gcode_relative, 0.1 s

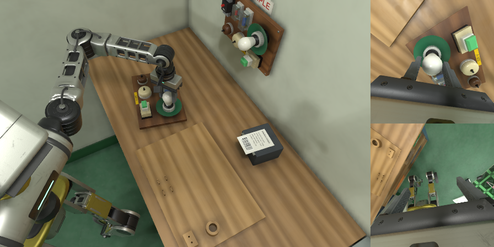R 352 -196 331, 0 0 -100, 0 -100 0, 110. L 269 519 106, 0 0 -100, -95 30 0, 50. Base. Camera 499 -152 933, -13 55 -82, 98 22 -1

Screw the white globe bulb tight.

T2 G91 G1 X0.0 Y0.0 Z0.0 A-0.2 B0.2 C12.3 S49.6
